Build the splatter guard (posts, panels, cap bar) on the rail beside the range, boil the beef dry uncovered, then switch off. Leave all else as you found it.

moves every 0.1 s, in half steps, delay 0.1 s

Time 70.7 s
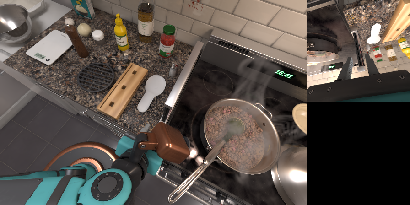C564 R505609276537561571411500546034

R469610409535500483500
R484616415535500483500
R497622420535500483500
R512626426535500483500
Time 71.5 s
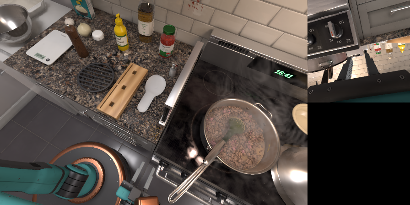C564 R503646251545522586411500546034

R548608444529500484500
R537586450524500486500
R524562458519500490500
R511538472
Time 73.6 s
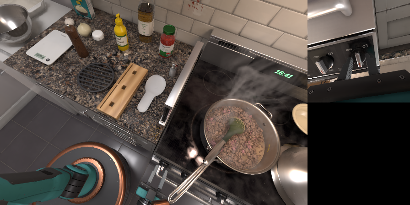C564 R518667251546500589411500546034

R497498501501500498466
hold
hold
hold
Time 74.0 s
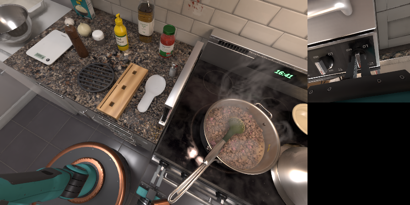C564 R518667251546500589411500546011

hold
R496498500500500500500
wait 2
R498498499507500513500
R498498499516500529500
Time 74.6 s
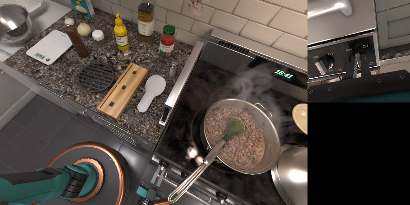C564 R518667251546500589411500546011

R498498499529500555500
R498498499538500574500
R498498499545500587500
R498498499546500590500
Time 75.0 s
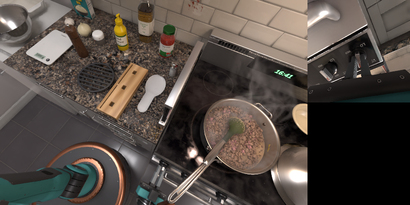C564 R518667251546500589418463543011

R498498499540500580500
R498498499533500564500
R498498499520500541500
hold
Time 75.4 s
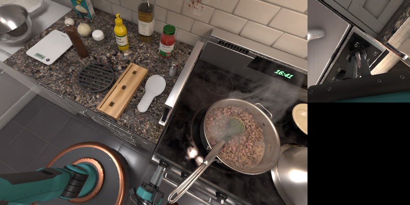C564 R518667251546500589437430533011

hold
hold
hold
hold
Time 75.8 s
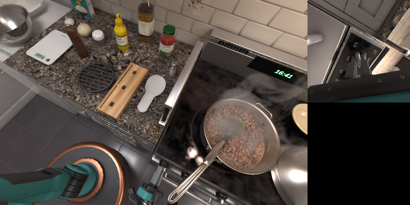C564 R518667251546500589441425530011

hold
hold
hold
hold
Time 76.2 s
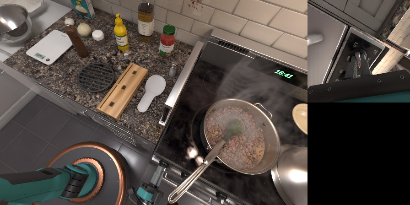C564 R518667251546500589441425530011

hold
hold
hold
hold
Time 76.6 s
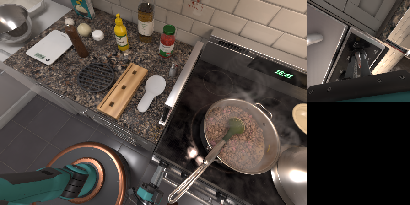C564 R518667251546500589441425530011

hold
hold
hold
hold
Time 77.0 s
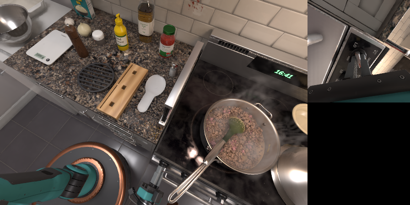C564 R518667251546500589441425530011

hold
hold
hold
hold
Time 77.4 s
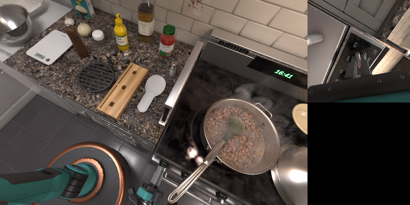C564 R518667251546500589441425530011

hold
hold
hold
hold
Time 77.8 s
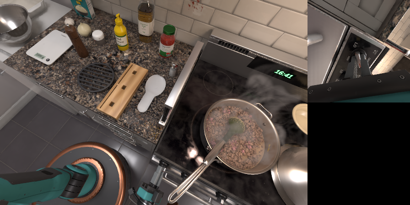C564 R518667251546500589441425530011

hold
hold
hold
hold
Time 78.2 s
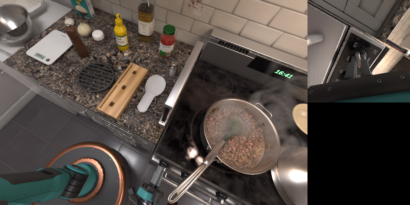C564 R518667251546500589441425530011

hold
hold
hold
hold
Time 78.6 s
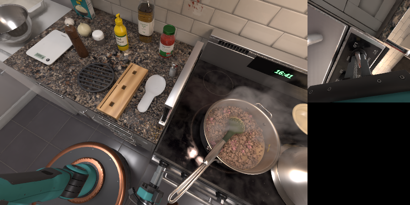C564 R518667251546500589441425530011

hold
hold
hold
hold
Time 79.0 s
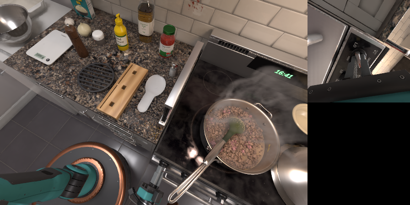C564 R518667251546500589441425530011

hold
hold
hold
hold
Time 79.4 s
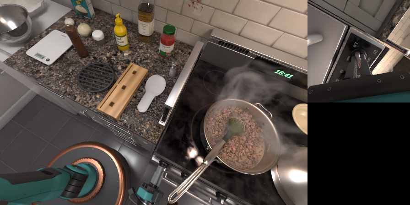C564 R518667251546500589441425530011

hold
hold
hold
hold
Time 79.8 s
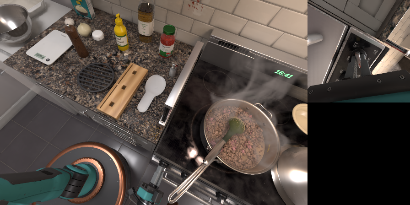C564 R518667251546500589441425530011

hold
hold
hold
hold
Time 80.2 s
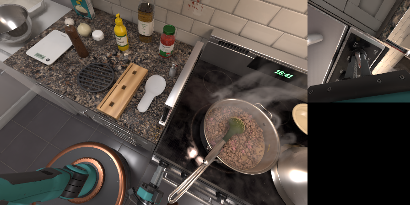C564 R518667251546500589441425530011

hold
hold
hold
hold
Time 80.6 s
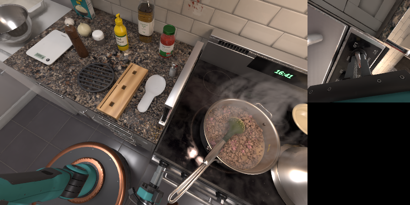C564 R518667251546500589441425530011

hold
hold
hold
hold
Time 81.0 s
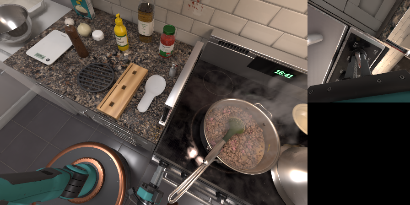C564 R518667251546500589441425530011

hold
hold
hold
hold
